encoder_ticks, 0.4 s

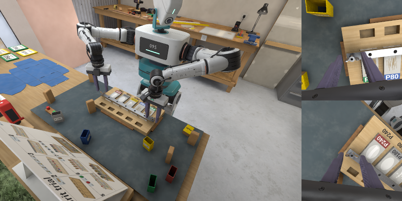R joints 100 43 -96 108 97 -89 -146, 436 -177 949, 0 0 -100, -50 87 0, 44. L joints 118 40 -124 107 108 -71 59, 437 195 924, -1 0 -100, 2 -100 0, 51. Torso joints 346. Base. Camera 923 427 1512, -67 -35 -65, -52 85 8
3185,2540,960,3272,3156,1037,386,44,3391,2500,640,3269,3272,1242,2720,51,346,0,0,2048

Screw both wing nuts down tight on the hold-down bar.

3185,2540,960,3273,3156,1037,386,44,3424,2507,668,3263,3305,1195,2703,51,346,0,0,2048
